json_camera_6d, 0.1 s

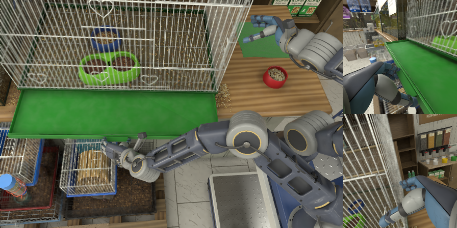R 231 -248 775, -84 -7 54, 38 -78 49, 81, tips 13 -10 103, 18 89 104, 3 90 105, -11 90 102. L -197 98 973, -7 -29 96, 100 2 7, 67, tips 13 1 105, 17 -85 105, 3 -73 105, -10 -78 102. Camera 933, 8 -49 -87
{"right": {"position": [0.231, -0.248, 0.775], "rotation": [-0.387, -0.618, -0.684, 0.378, -0.783, 0.494], "gripper": 0.081, "thumb": [0.013, -0.010, 0.103], "index": [0.018, 0.089, 0.104], "middle": [0.003, 0.090, 0.105], "ring": [-0.011, 0.090, 0.102]}, "left": {"position": [-0.197, 0.098, 0.973], "rotation": [0.038, -0.958, -0.283, 0.997, 0.017, 0.074], "gripper": 0.067, "thumb": [0.013, 0.001, 0.105], "index": [0.017, -0.085, 0.105], "middle": [0.003, -0.073, 0.105], "ring": [-0.010, -0.078, 0.102]}}

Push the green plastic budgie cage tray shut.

{"right": {"position": [0.231, -0.248, 0.775], "rotation": [-0.385, -0.618, -0.685, 0.378, -0.783, 0.494], "gripper": 0.081, "thumb": [0.013, -0.010, 0.103], "index": [0.018, 0.089, 0.104], "middle": [0.003, 0.090, 0.105], "ring": [-0.011, 0.090, 0.102]}, "left": {"position": [-0.199, 0.059, 0.995], "rotation": [0.042, -0.958, -0.284, 0.997, 0.021, 0.077], "gripper": 0.052, "thumb": [0.014, -0.035, 0.101], "index": [0.016, -0.060, 0.106], "middle": [0.004, -0.072, 0.105], "ring": [-0.010, -0.078, 0.102]}}
